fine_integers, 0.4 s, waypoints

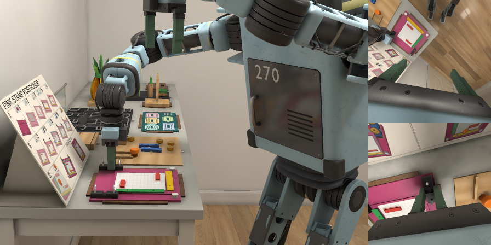R 422 -339 849, 0 0 -100, -49 -87 0, 21. L 430 -43 1228, 0 0 -100, 0 100 0, 110. Base. Camera 978 879 1325, -54 -81 -25, -84 55 4
42193,-33881,84862,30348,-7956,-40,2147,43031,-4323,122812,-20,-31416,11,11000,0,0,0

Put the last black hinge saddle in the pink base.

42193,-33880,84462,30341,-7956,-30,1667,43026,-4328,122816,-23,-31416,13,11000,-7,5,-1
